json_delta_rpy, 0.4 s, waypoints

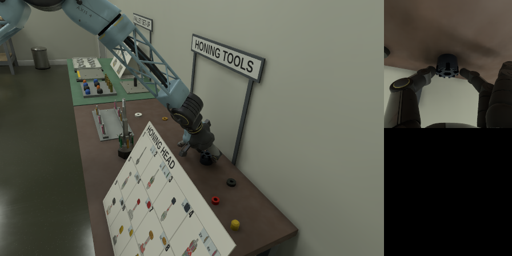R 756 -504 43, 51 -13 -85, 28 96 2, 56, tips 0 -41 176, 30 122 159, 0 38 178, -30 125 157. Camera 15 -759 580, 80 36 -48, 45 -89 9

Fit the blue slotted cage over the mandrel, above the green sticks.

{"arm": {"position": {"x": -0.1, "y": -0.3, "z": -2.4}, "rotation": {"roll": -0.1, "pitch": 0.0, "yaw": 0.0}, "grip": 0.23, "thumb": {"thumb_x": 0.0, "thumb_y": 9.6, "thumb_z": -0.8}, "index": {"index_x": 0.0, "index_y": 1.0, "index_z": -1.0}, "middle": {"middle_x": 0.0, "middle_y": -13.4, "middle_z": -1.9}, "ring": {"ring_x": 0.0, "ring_y": -2.0, "ring_z": 2.0}}}
